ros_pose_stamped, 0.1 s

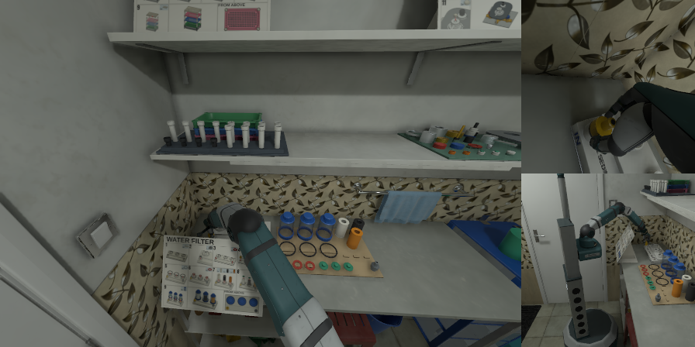R 738 236 72, 0 0 -100, 95 31 0, 22, tips 17 21 124, 14 73 125, 6 44 72. Base. Camera 27 149 847, 83 -23 -50, -27 -96 0
pose: {position: {x: 0.7382, y: 0.2362, z: 0.0720}, orientation: {x: -0.588, y: -0.809, z: 0.001, w: 0.001}}
gripper: {position: 0.0225}
thumb: {thumb_x: 0.0169, thumb_y: 0.0211, thumb_z: 0.1243}
index: {index_x: 0.0144, index_y: 0.0727, index_z: 0.1254}
middle: {middle_x: 0.0063, middle_y: 0.0443, middle_z: 0.0716}
base: {forward: 0.0000, left: 0.0000, turn_left: 0.000}

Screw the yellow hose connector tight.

pose: {position: {x: 0.7383, y: 0.2359, z: 0.0719}, orientation: {x: -0.588, y: -0.809, z: 0.001, w: 0.001}}
gripper: {position: 0.0196}
thumb: {thumb_x: 0.0009, thumb_y: 0.0240, thumb_z: 0.1243}
index: {index_x: 0.0293, index_y: 0.0698, index_z: 0.1254}
middle: {middle_x: 0.0062, middle_y: 0.0443, middle_z: 0.0708}
base: {forward: 0.0002, left: 0.0000, turn_left: 0.000}
